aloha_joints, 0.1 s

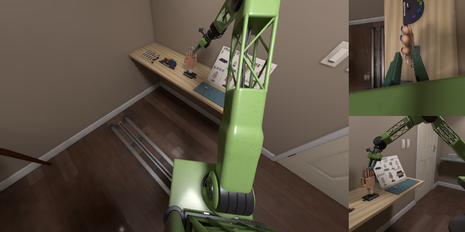R joints -1 44 82 48 47 -95, 1037 154 241, 26 55 -79, 90 -43 0, 25. Torso joints 574. Base. Camera 12 203 725, 57 7 -82, 12 -99 0
[-0.023, 0.764, 1.423, 0.840, 0.817, -1.650, 0.24, 0.574, 0.000, 0.000, 0.000]

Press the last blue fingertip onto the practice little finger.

[-0.012, 0.742, 1.425, 0.833, 0.835, -1.601, 0.24, 0.574, 0.000, 0.000, 0.000]
